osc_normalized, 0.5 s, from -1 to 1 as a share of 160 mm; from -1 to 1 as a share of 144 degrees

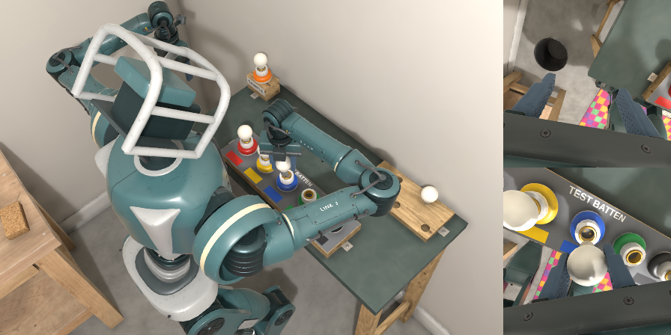R 338 -3 133, 0 -1 -100, 64 -76 1, 42. L 315 455 202, 1 0 -100, 22 -97 0, 80. Base. Camera -130 -609 1195, 30 50 -81, 76 -64 -11

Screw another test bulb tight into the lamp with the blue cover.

[0.032, 0.008, -0.065, 0.003, -0.003, 0.001, 0.41, 0.000, 0.000, 0.000, 0.000, 0.000, 0.000, -0.45, 0.000, 0.000, 0.000]
